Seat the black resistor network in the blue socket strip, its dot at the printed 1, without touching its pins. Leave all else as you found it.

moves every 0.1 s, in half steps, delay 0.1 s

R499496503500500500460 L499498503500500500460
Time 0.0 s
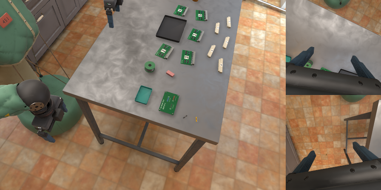C559 R432674325500600500517500599110e319588276 L474661459500600500517500599110e460621583

R506492504500492496460 L507498491499502498460
R517488506501482491460 L521498472497506497460
R533484508501470482460 L537500448497512497460
R549478510501458476460 L552504431494514496465
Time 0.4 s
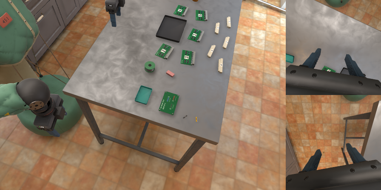C559 R436673326507600501504499600055e319590275 L479661452501600499522501598053e463622577

R559472513498450473471 L561506417493516494500
R567468516494444468500 L569508409493516494500e536510412
R570466517493444466500 L570510407495516493500e533508407
R570464517490444465500 L570510407494516491500e531512401
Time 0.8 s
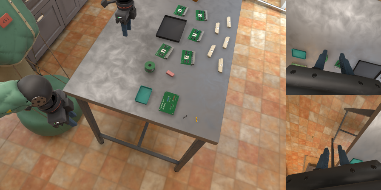C559 R451667329528596505464506593026e322593274 L494664432504600494534504594036e470623559

R571464516486444465500 L570512407493516492500e526516405
R572462518482446462500 L570514407493514492500e523518402
R575462519478448461500 L570516407494514491500e520518399
R574462518476450462500 L569516405494516491500e516520396
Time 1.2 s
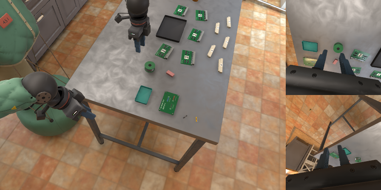C559 R467660332550586509434531569026e327593274 L510668411508599490544506589036e475626539

R575462519473452461500 L572518406494514491500e513520389
R575462519471452460500 L571520404494514491500e508520387
R574464518467454462500 L570520407494516491500e502522389
R574462518465458460500 L570522407494516490500e498524384
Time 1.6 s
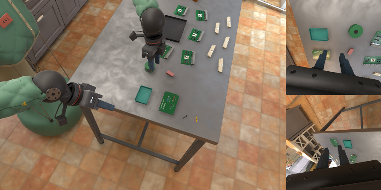C559 R484653335568572512428561533026e334591275 L525673390510598486555506584036e477629517

R575462519462460459500 L570524407494516490500
R572464518462464459500 L569526409495516489500
R572462518459466456500 L570528407495518489500
R571466516457468457500e561514506 L568530408495518487500
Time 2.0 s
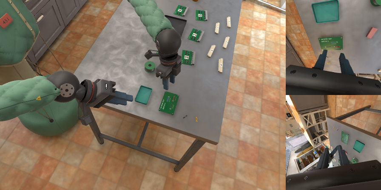C559 R501645338583554515447584493026e343587278 L541680369514597481565505576036e474633492

R565468517456472462500e560532499 L564532414492518486500
R558472515460478465500e557540496 L556534425494520485500
R546476512468484470500 L543530446495518487500
R533480512475488476500 L528524463495514489500
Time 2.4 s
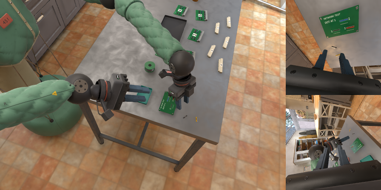C559 R514640341592536517473588460026e352593277 L554688352519595475576502565036e467638469

R520484511482494483500 L516520481496508491500
R509488507490496491500 L506514493498504494500
R504492505495498493500 L502506499
R502494504
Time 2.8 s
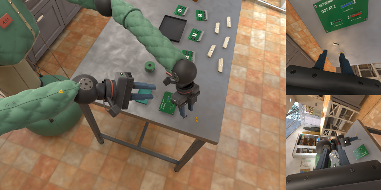C559 R517638342594530517482585451026e354597277 L556692348521594473579500562036e465641463

hold
hold
hold
hold
hold
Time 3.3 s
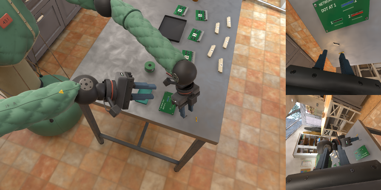C559 R518638342594529517482586451026e354598276 L557692348521594473578500562036e465641463

R498494505
R496492506
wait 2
L495498504
L497506503
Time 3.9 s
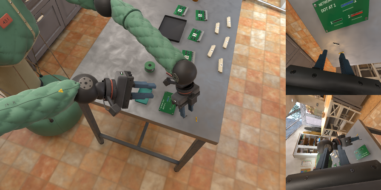C559 R517638342594529517482586451026e354598276 L557692348521594473578500562036e465641463

L502518504500502500500
L503528503500504500500
L503532503
L500528504500502500500
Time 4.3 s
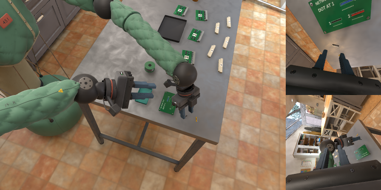C559 R517638342594529517482586451026e354598276 L558697348521594473579500561036e463645460

L498522505
L496514506
L493508505
L494504507
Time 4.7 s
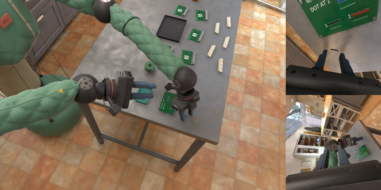C559 R517638342594529517482586451026e354597277 L558702348520594473580500560036e463647459

L493504505
hold
hold
L495496504500500500489
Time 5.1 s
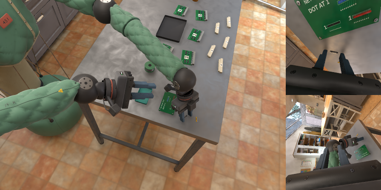C559 R517638342594529517482586451026e354598277 L558704348520594473580500560036e463648459

hold
hold
hold
L494496507500500500494
